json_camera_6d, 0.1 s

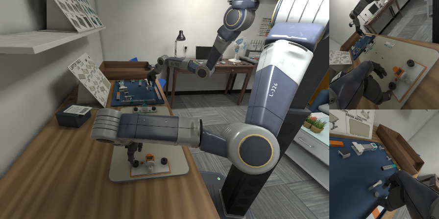R -106 -200 1196, -6 86 50, -67 -41 62, 15, tips 15 26 125, 15 67 125, 6 43 75, -10 40 66, -21 39 59. L -107 163 544, -5 86 50, -15 49 -86, 43, tips 15 -18 124, 23 -76 125, 6 -76 125, -10 -40 66, -21 -39 60. Base. Camera 1298, 5 -86 -51
{"right": {"position": [-0.106, -0.200, 1.196], "rotation": [-0.740, 0.303, -0.601, -0.670, -0.407, 0.620], "gripper": 0.015, "thumb": [0.015, 0.026, 0.125], "index": [0.015, 0.067, 0.125], "middle": [0.006, 0.043, 0.075], "ring": [-0.010, 0.040, 0.066], "little": [-0.021, 0.039, 0.059]}, "left": {"position": [-0.107, 0.163, 0.544], "rotation": [0.988, 0.117, -0.102, -0.147, 0.491, -0.859], "gripper": 0.043, "thumb": [0.015, -0.018, 0.124], "index": [0.023, -0.076, 0.125], "middle": [0.006, -0.076, 0.125], "ring": [-0.010, -0.040, 0.066], "little": [-0.021, -0.039, 0.060]}, "base": [0.000, 0.000, 0.000]}

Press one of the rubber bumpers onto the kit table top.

{"right": {"position": [-0.107, -0.195, 1.200], "rotation": [-0.739, 0.303, -0.601, -0.671, -0.407, 0.620], "gripper": 0.015, "thumb": [0.015, 0.026, 0.124], "index": [0.015, 0.068, 0.125], "middle": [0.006, 0.044, 0.074], "ring": [-0.010, 0.040, 0.066], "little": [-0.021, 0.039, 0.059]}, "left": {"position": [-0.107, 0.163, 0.544], "rotation": [0.988, 0.118, -0.101, -0.147, 0.491, -0.859], "gripper": 0.043, "thumb": [0.015, -0.018, 0.124], "index": [0.023, -0.076, 0.125], "middle": [0.006, -0.076, 0.125], "ring": [-0.010, -0.040, 0.066], "little": [-0.021, -0.039, 0.060]}, "base": [0.000, 0.000, 0.000]}
